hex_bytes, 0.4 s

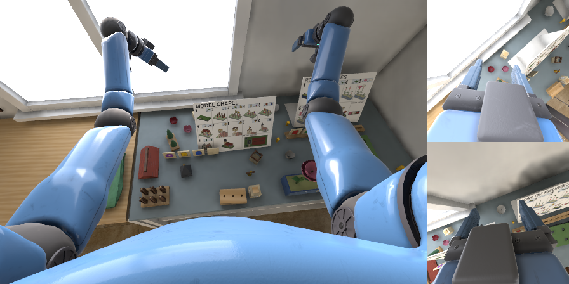R 403 487 741, 5 80 60, 100 0 -8, 89. L -229 517 673, 38 84 38, 71 0 -70, 67. Base. Camera 946, 0 87 49, 100 0 0

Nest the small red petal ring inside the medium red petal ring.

7CB7FF8408008008000D27CC8048488008008004A48007FC7FD
